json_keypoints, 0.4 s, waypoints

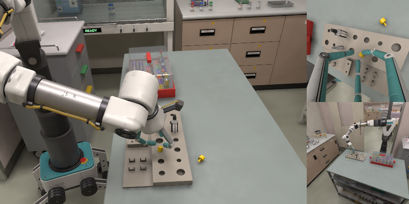R 356 -611 64, 28 35 -89, -50 -74 -45, 27, tips 0 -20 200, 17 10 200, -17 10 200. Base. Camera 151 -1183 629, 26 78 -57, 94 -34 -4
{"arm": {"points": [322.1, -652.8, 170.7, 367.7, -593.5, 74.1, 344.2, -627.9, 53.1], "thumb": [0.0, -19.8, 199.7], "index": [17.0, 10.0, 199.7], "middle": [-16.9, 10.0, 199.5]}, "base": [0.0, 0.0, 0.000]}

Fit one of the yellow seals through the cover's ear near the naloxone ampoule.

{"arm": {"points": [366.4, -621.6, 181.4, 363.4, -588.4, 63.8, 348.6, -632.4, 61.0], "index": [17.6, 10.1, 199.8], "middle": [-17.5, 10.2, 199.6]}, "base": [0.0, -0.1, 0.000]}
